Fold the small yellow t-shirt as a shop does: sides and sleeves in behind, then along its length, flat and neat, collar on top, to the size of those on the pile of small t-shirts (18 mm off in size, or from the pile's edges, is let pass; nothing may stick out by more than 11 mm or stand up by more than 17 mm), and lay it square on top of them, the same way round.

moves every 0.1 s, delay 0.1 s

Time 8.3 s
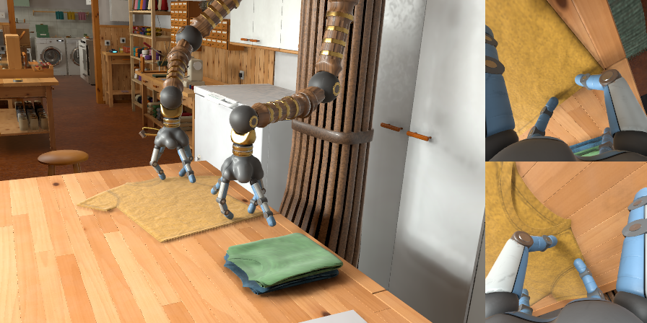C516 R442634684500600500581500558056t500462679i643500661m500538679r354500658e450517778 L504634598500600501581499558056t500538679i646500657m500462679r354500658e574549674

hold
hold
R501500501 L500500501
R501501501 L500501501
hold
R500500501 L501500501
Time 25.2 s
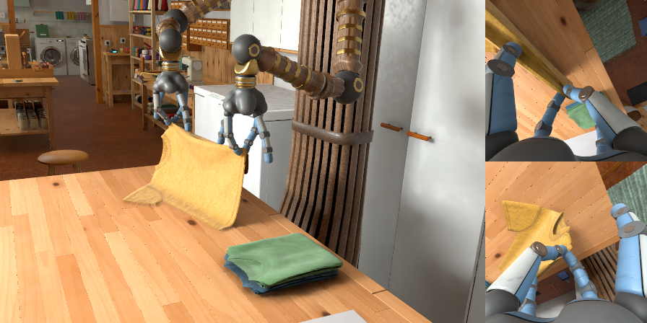C516 R441585685500600500581500558000t500490677i615500677m501505673r385500677e434501788 L504585598500600499581500558000t500505679i615500677m500485679r385500677e590545650

Le509491480
Le509490480
Le510489479
Le510489478
Le509488478
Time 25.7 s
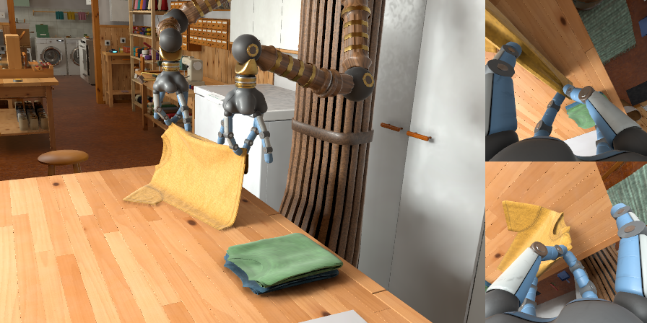C516 R441585685500600500581500558000t500490677i615500677m501505673r385500677e434501788 L504585598500600499581500558000t500505679i615500677m500485679r385500677e597540641

Le509487477
Le508485477
Le508484477
Le507483477
Le507483476
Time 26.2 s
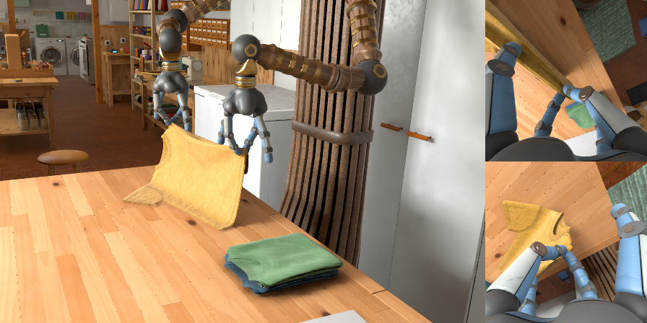C516 R442585685500600500581500558000t500490677i615500677m501505673r385500677e434501788 L504586598500600499581500558000t500505679i615500677m500485679r385500677e603533629

Le506482476
Le505481476
Le504480477
Le503479477
Le502478477
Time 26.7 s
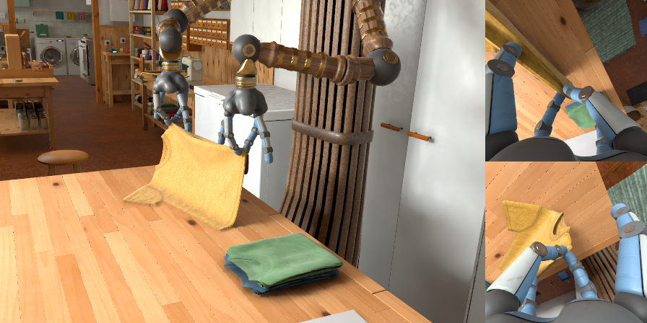C516 R442585685500600500581500558000t500490677i615500677m501505673r385500677e434501788 L504586598500600499581500558000t500505679i615500677m500485679r385500677e607523617

Le501477478
Le500476478
Le499476479
Le498476479
Le497474480
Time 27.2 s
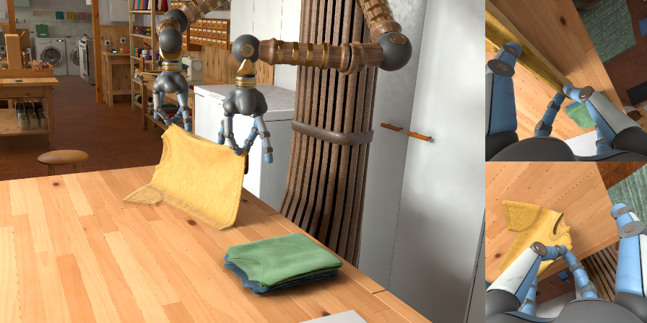C516 R442585685500600500581500558000t500490677i615500677m501505673r385500677e434501788 L504586598500600499581500558000t500505679i615500677m500485679r385500677e609510606

R501499502 L501498501e496478483
R502498502 L502497502e497488491
R503496503 L503495503
R504493504 L504492504
R506490506 L506490505
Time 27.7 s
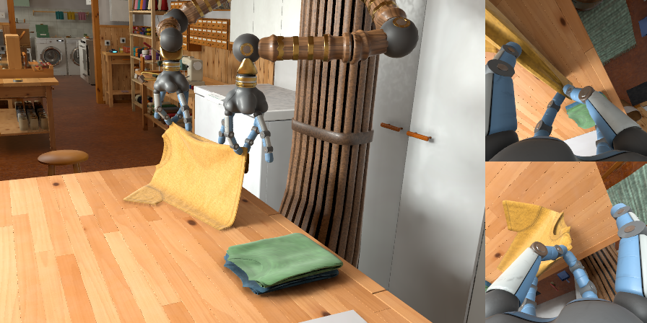C516 R442584685500600500581500558000t500490677i615500677m501505673r385500677e434501789 L505584598500600500581500558000t500505679i615500677m500485679r385500677e610503601

R508487507 L508487507
R510485508 L510485508e505492496
R512483510 L512482509e507485492
R514480511 L514479511e508486493
R516478513 L516477513501500499500e511491497
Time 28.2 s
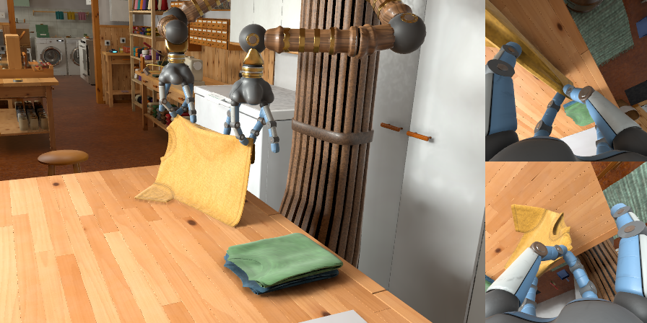C516 R447576689500600500581500558000t500490677i615500677m501505673r385500677e433499793 L510576601500600499581501558000t500505679i615500677m500485679r385500677e616498599

R517476514 L518476514e512492499
R519475515 L519475515e514492499
R520476516 L520476516e515493500
R521477517 L521476516e515493501
R522478516 L522477516e515492501
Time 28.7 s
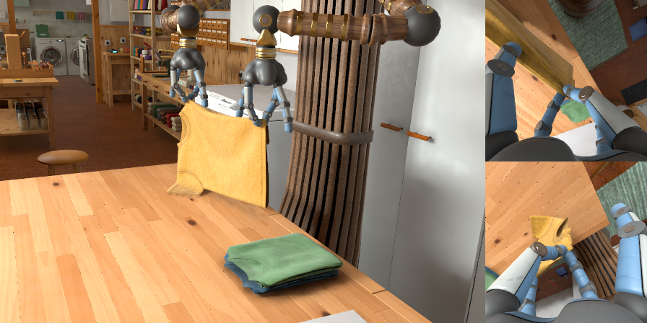C516 R457563696500600500581501558000t500490677i615500677m501505673r385500677e432496798 L520563609500600500581500558000t500505679i615500677m500485679r385500677e626494600

R522479517 L522478517
R522479517e495491503 L522479517
R523479517e488477500 L523479517e516482497
R524480518e489479500 L523480518e516471492
R524482518e494487500 L523481518e516476496
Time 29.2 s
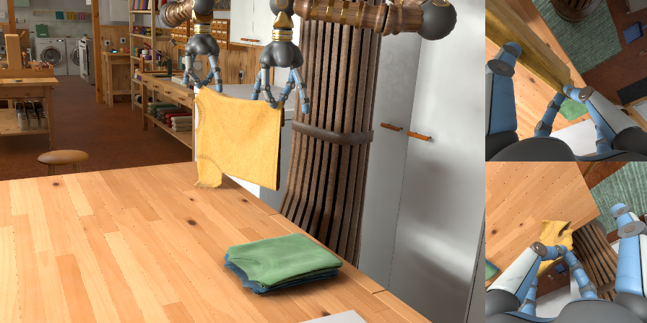C516 R470552705499600500581501558000t500490677i615500677m501505673r385500677e428490800 L532552618500600500581500558000t500505679i615500677m500485679r385500677e636486600

R522483517e492482499 L522483517e516483500
R520485516e490478497 L520485516e514477497
R518488514e494486497 L518487514e511473495
R516490513 L515489512e510482498
R513491511 L513492511e509492502
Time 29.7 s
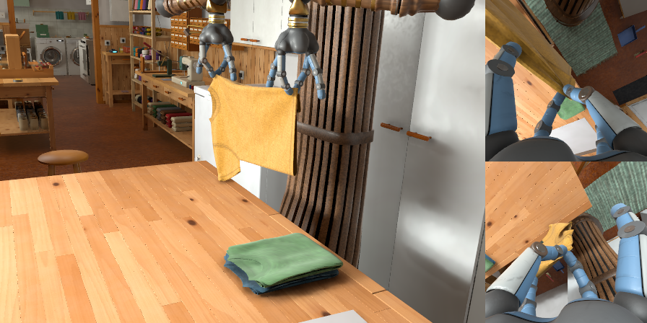C516 R481544713500600500581500558000t500490677i615500677m501505673r385500677e425483800 L543543625500600500581500558000t500505679i615500677m500485679r385500677e645475600

R510493509e497492497 L511494509
R508495507e494486497 L508495507
R505497505e494484497 L505496505
R503499504e496487497 L503498504
hold
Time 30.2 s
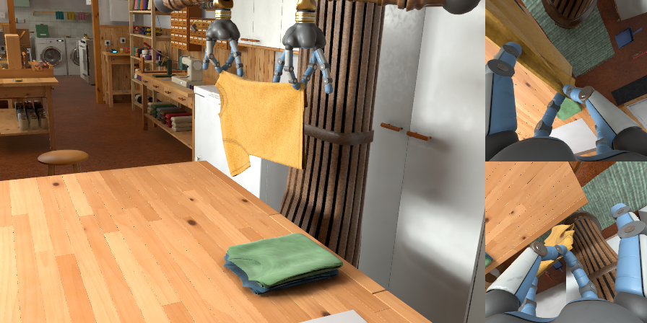C516 R485541716500600500581500558000t500490677i615500677m501505673r385500677e423477799 L548541629500600500581500558000t500505679i615500677m500485679r385500677e648473601

L501499502
hold
hold
hold
hold
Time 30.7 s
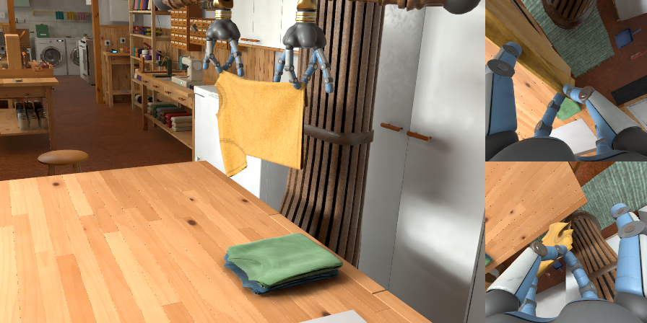C516 R485541716500600500581500558000t500490677i615500677m501505673r385500677e423476799 L548541629500600500581499558000t500505679i615500677m500485679r385500677e648473601

hold
hold
hold
hold
hold
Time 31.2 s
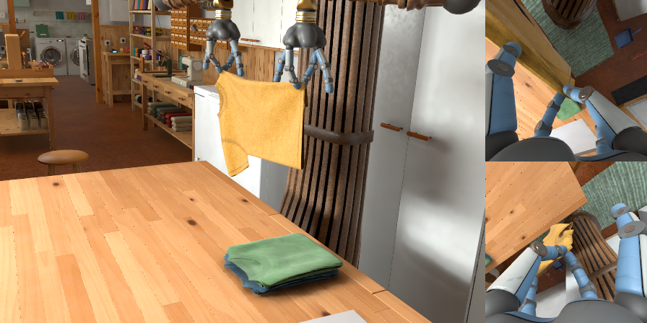C516 R485541716500600500581500558000t500490677i615500677m501505673r385500677e423477799 L548541629501600500581499558000t500505679i615500677m500485679r385500677e648473601

hold
R499500501 L499500501
R497500500 L497500500
R494501498500500501500 L494501498
R492503496 L492502496
R489504494 L489504494
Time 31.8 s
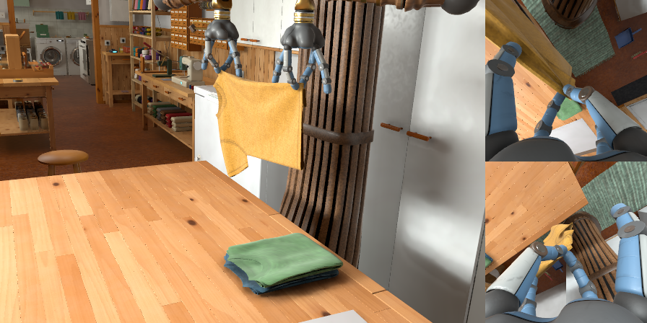C516 R483542715499600500581500558000t500490677i615500677m501505673r385500677e422476799 L546542627501600500581499558000t500505679i615500677m500485679r385500677e646474600

R486505492 L486505492499500501500
R483507490499500500500 L484506490
R482509489 L482508489
R481511488 L480511488
R480512487 L479513487
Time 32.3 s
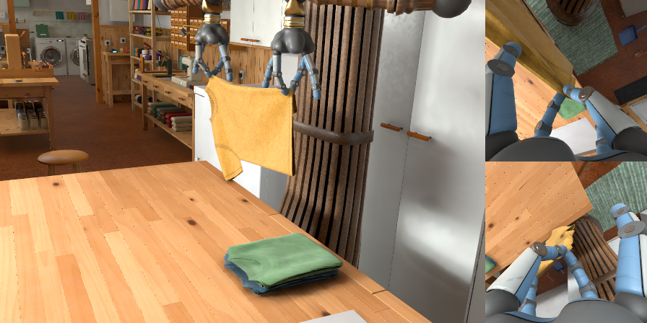C516 R472547707500600500581500558000t500490677i615500677m501505673r385500677e423476799 L535547620500600500581500558000t500505679i615500677m500485679r385500677e637477597

R479514487 L480514486
R480515487 L480515487e481505494
R481516488 L481516488e481506495
R481517488 L481517488e481508496
R481519489 L481518488e481508496
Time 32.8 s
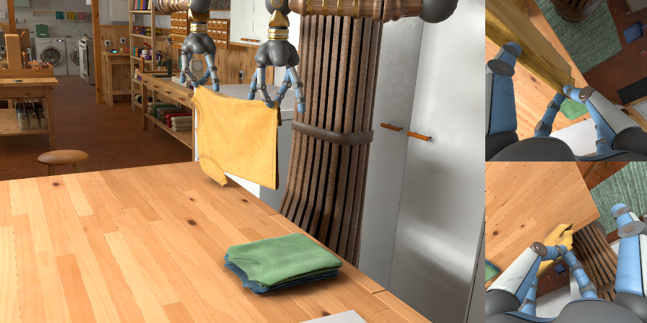C516 R461556699500600500581500558000t500490677i615500677m501505673r385500677e423478796 L524556612500600500581500558000t500505679i615500677m500485679r385500677e627481594

R481520489 L482519488
R482521488 L482520489
R483522489 L483522489
R484523489 L484523489
R484524490 L484524490
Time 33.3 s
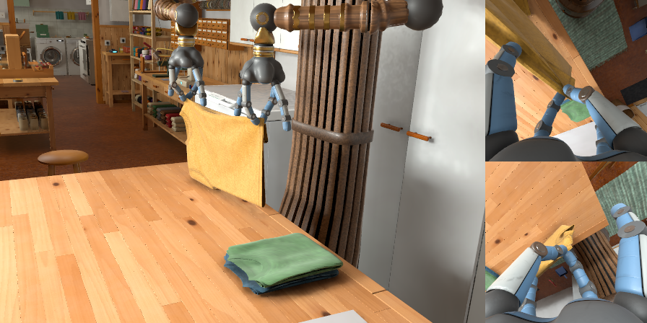C516 R451569692500600500581500558000t500490677i615500677m501505673r385500677e425483792 L514569605500600500581500558000t500505679i615500677m500485679r385500677e618486593

R485524491 L486523491
R487522493 L487522492e484508500
R490520494 L490519494e486506500
R492517495 L492517495
R494514497 L494514496
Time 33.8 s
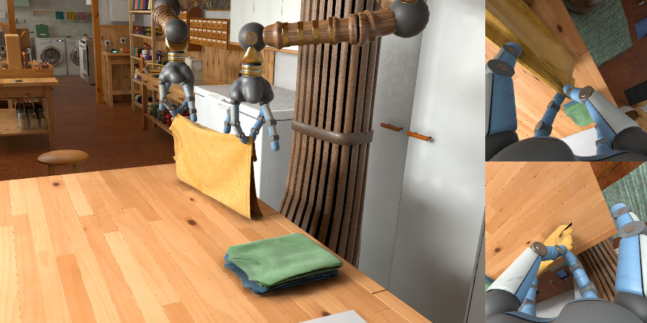C516 R445579688500600500581500558000t500490677i615500677m501505673r385500677e427487788 L508580601500600500581500558000t500505679i615500677m500485679r385500677e611491594

R495511498 L495510498
R497507499 L497506499
R499504500 L499504500
hold
hold
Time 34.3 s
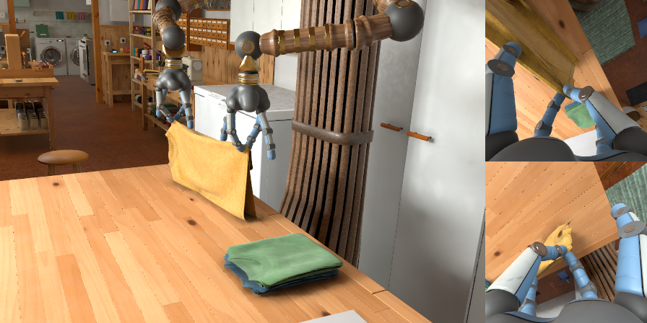C516 R443583687500600500581500558000t500490677i615500677m501505673r385500677e428489787 L506584599500600500581500558000t500505679i615500677m500485679r385500677e609492595

hold
hold
hold
hold
hold
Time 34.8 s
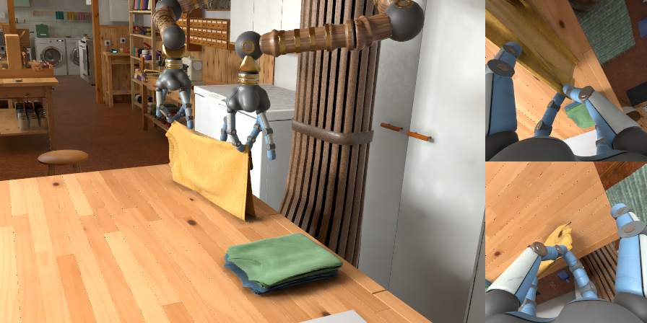C516 R443583687499600500581501558000t500490677i615500677m501505673r385500677e428489787 L506583599500600500581500558000t500505679i615500677m500485679r385500677e609492595

hold
Re498500497 L500498502e497503498
Re497502498 Le497505497
R500498501e497506498 Le498507497
Re497507499 Le498507496
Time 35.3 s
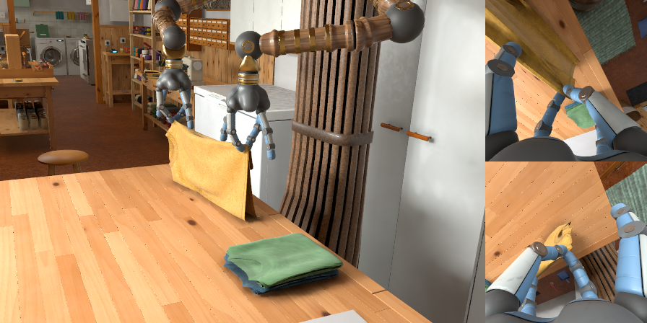C516 R443583686499600500581501558000t500490677i615500677m501505673r385500677e427490787 L506583599500600500581500558000t500505679i615500677m500485679r385500677e609494594

Re497508499 Le498509496
R501499502e497509499 Le498510496
Re497510499 Le498510496
Re497510499 Le497510496
Re497510498 Le497510496
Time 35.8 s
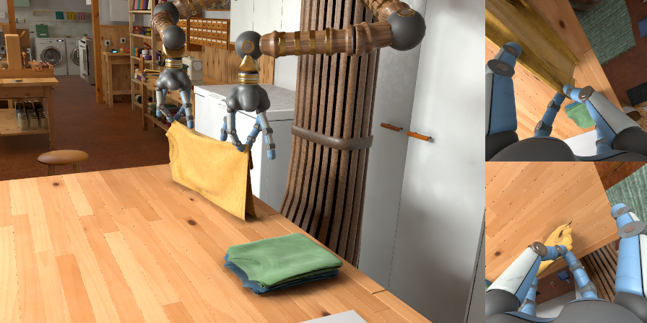C516 R444583686499600500581501558000t500490677i615500677m501505673r385500677e425495788 L506583599500600500581501558000t500505679i615500677m500485679r385500677e610499592

Re497510498 Le497510496
Re497510498 Le497511496
Re497510498 Le497511496
Re497510498 Le497511496
R500500502e497510498 Le497510496
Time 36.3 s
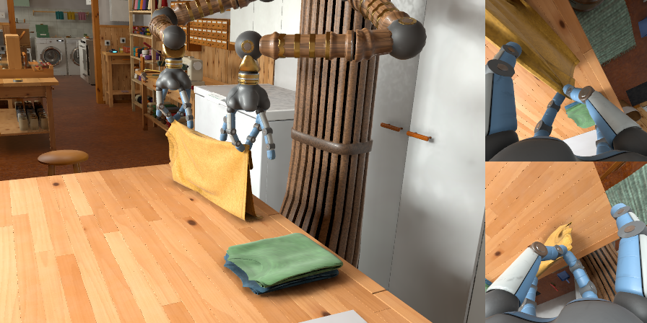C516 R443583687499600500581501558000t500490677i615500677m501505673r385500677e423500789 L506583599500600500581501558000t500505679i615500677m500485679r385500677e610505590

Re497510498 Le497510496
Re497510498 Le496510496
R501500502e498508498 L500500501e496508497
Re499506498 Le496505498
hold
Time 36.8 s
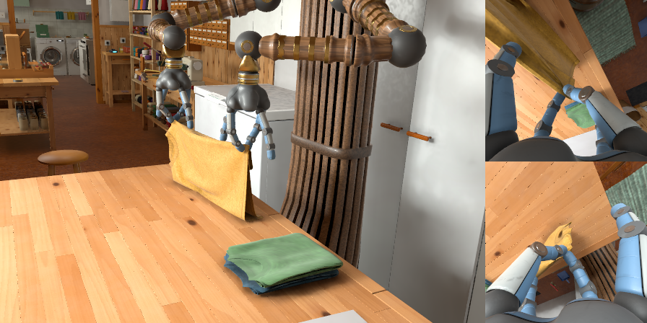C516 R443583687499600500581501558000t500490677i615500677m501505673r385500677e422505789 L506583599500600500581500558000t500505679i615500677m500485679r385500677e610509589

Re500502497 L501500502e497502499
hold
hold
R500500501
hold
hold
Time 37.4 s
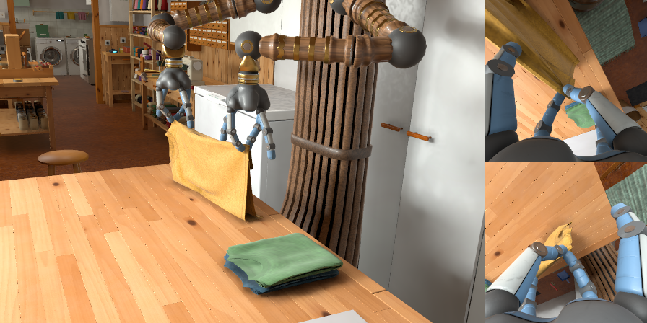C516 R443583686499600500581501558000t500490677i615500677m501505673r385500677e422505789 L506583599500600500581500558000t500505679i615500677m500485679r385500677e610510588

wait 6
R500500501 L500500501
R499501501 L499501500
R497503500 L498502499
R496505499 L496504499
R495507498 L495506498
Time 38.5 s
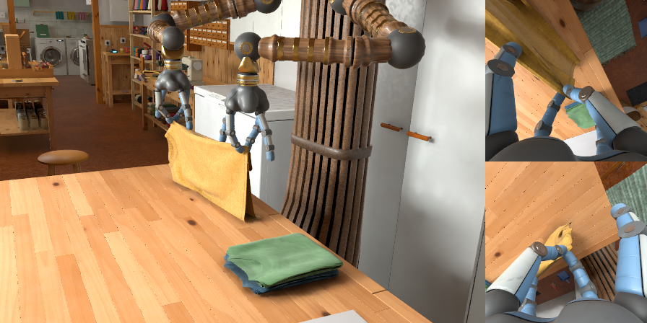C516 R442585686500600500581500558000t500490677i615500677m501505673r385500677e422505788 L505585598500600500581500558000t500505679i615500677m500485679r385500677e609510588

R493508497 L494508496
R492509495 L492509494
R490511494 L491510494
R488513494 L489512493
R487514493 L488514492
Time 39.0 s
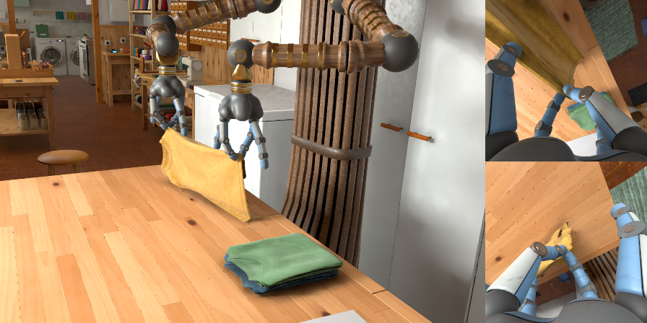C516 R436591682500600500581500558000t500490677i615500677m501505673r385500677e423508785 L499591594500600500581500558000t500505679i615500677m500485679r385500677e604513589

R486516491 L486516491
R485517491 L485517490
R484518491 L485517489e481504500
R484518490 L485517489e480503500
R484517490 L485517489
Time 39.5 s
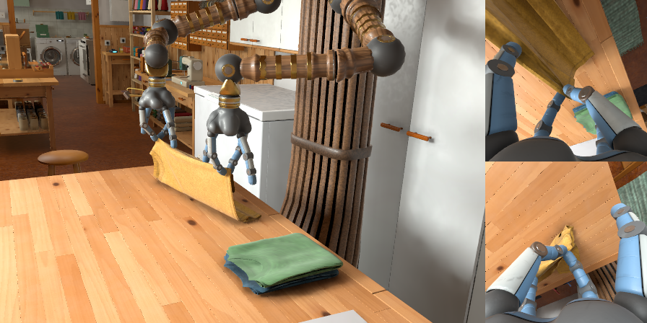C516 R429600676500600500581500558000t500490677i615500677m501505673r385500677e425512779 L492600588500600500581500558000t500505679i615500677m500485679r385500677e596516589

R484517491 L485516490
R484517491 L485516490
R484517490e505504482 L485517490
R484517490e505502481 L484517490
R484517490e507505481 L485517489
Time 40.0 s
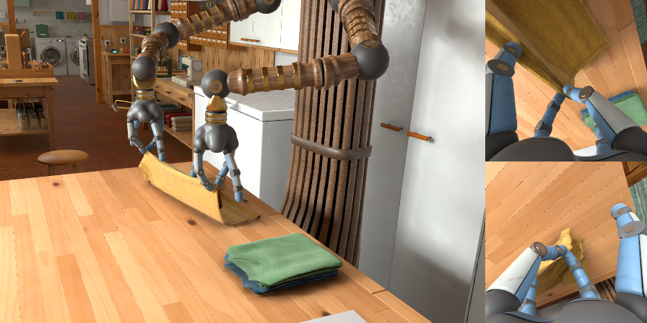C516 R418611669500600500581500558000t500490677i615500677m501505673r385500677e427514771 L482611581500600500581500558000t500505679i615500677m500485679r385500677e585519591

R484518491 L485517490
R484517491 L484517490
R484517490 L484516490
R484517489 L484516490
R485517490 L484516490
